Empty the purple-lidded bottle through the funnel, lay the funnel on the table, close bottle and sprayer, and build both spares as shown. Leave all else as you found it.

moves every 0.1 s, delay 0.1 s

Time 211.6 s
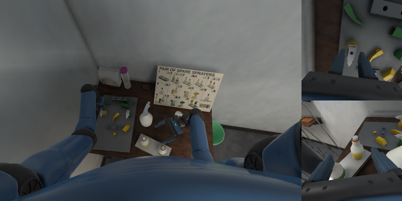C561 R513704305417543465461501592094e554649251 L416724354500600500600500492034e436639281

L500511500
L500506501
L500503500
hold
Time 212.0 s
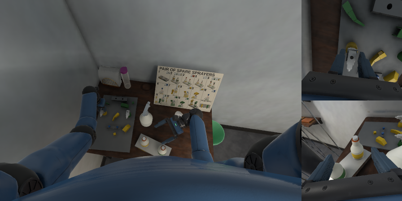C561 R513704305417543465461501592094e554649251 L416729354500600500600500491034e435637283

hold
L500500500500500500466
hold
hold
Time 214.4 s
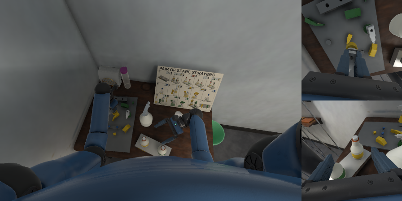C561 R513704305417543465461501592094e554649251 L445706344499600501581501441017e446646265

L552481459499511499500
L550481457499508500500
L548482455499506500500
L546482453499504499500
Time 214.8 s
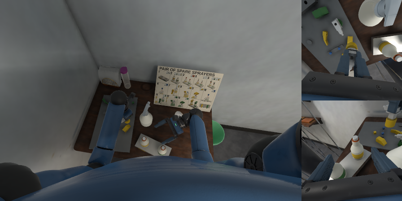C561 R513704305417543465461501592094e554649251 L467698326499600500571501430017e449648250

L544483452499503499500
L539485456
L533489462
R500500500 L523493472
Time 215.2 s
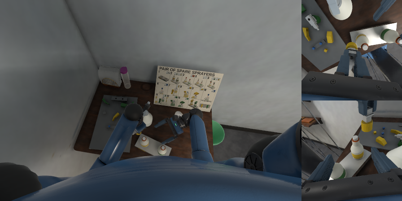C561 R513704305417543465461501592094e554649251 L487690305499600500568501427017e446649239

L514497482
L507499492
hold
hold
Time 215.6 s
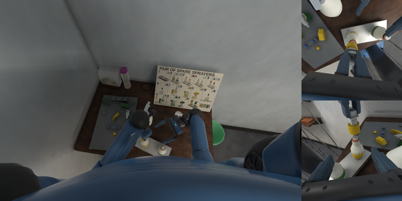C561 R513704305417543465461501592094e554649251 L491689300500600500569500427017e445649238

hold
R499501500504498501500 L500503498503500498500
R498502501509495503492 L500507497506500496500
R497502502516491505500 L499511495509501494500
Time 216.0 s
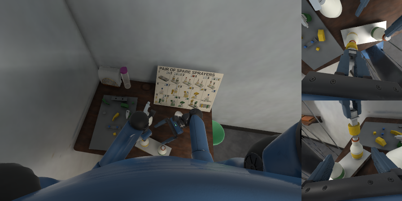C561 R512704305417544465459496591094e554649251 L491690300502600502569501427017e444649236

R497503503524487507484 L498512494511501493500
R496505504530483510500 L498510495509501495500
R496507505534480512485 L499508497505501497500
R497507504535479512500 L500505500
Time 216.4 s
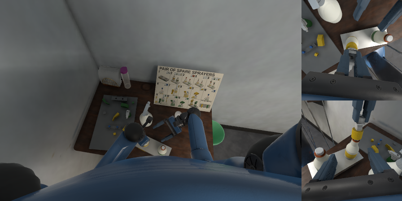C561 R511706307419547464444458571073e555649253 L490695298509598515568505427017e437647227

R497507504535478512500 L501504502
R497506503535478512500 L502503502
R497506501535478512500 L502502502498500501500
R496506499535478512500 L501502502496500503500
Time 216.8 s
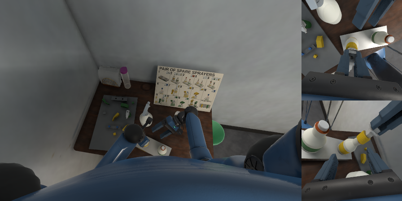C562 R509709307422551464441421518073e554649255 L491697298510598515568505426017e436647226

R496507499535478512503 L502502503493499505500
R496507499535478512500 L503503504491499507500
R496507498535478511500 L503503505490500507500
R495507497535478510496 L502502503493500505500
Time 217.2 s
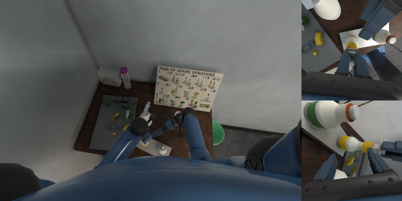C561 R508712307424555466461419457076e554649254 L492698300502600504568502427017e442649233

R494507497535478510500 L501502502497500503500
R493507496535477509500 L500502499499500501500
R492508495535476509506
R490509495534476509500
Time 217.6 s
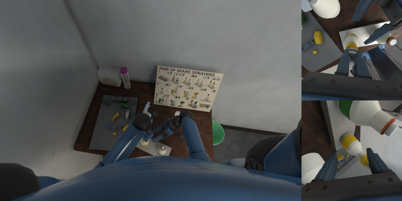C561 R505716306426561471495451413072e554649250 L492698301499600500568501427017e445649238

R489510496531477508500
R487512495526480507500
R485515494519485505500
R482517493512491503500
